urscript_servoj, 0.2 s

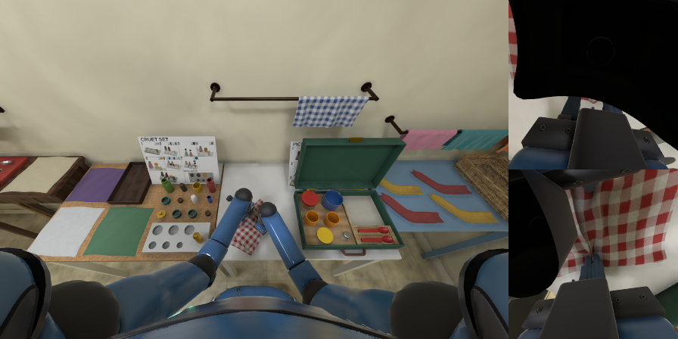R joints -25 4 89 0 -91 -25, 447 -51 15, 0 1 -100, 77 -64 -1, 2. L joints -22 15 75 0 -88 -107, 515 46 14, -1 0 -100, -77 64 0, 40. Torso joints 745. Base. Head 0 50. Camera 148 0 887, 62 0 -78, 0 -100 0
servoj([-0.4445, 0.0632, 1.5509, -0.0041, -1.5895, -0.4304]) # right
rq_move(248) # right
servoj([-0.3909, 0.2536, 1.3041, -0.0068, -1.5392, -1.8714]) # left
rq_move(146) # left
set_torso([0.745])
set_base([0.000, 0.000, 0.0000])
set_head([0.0017, 0.8736])

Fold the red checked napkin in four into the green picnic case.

servoj([-0.4436, 0.0655, 1.5490, -0.0036, -1.5910, -0.4315]) # right
rq_move(254) # right
servoj([-0.3912, 0.2590, 1.2951, -0.0092, -1.5299, -1.8710]) # left
rq_move(147) # left
set_base([0.000, 0.000, 0.0001])
set_head([-0.0006, 0.8737])
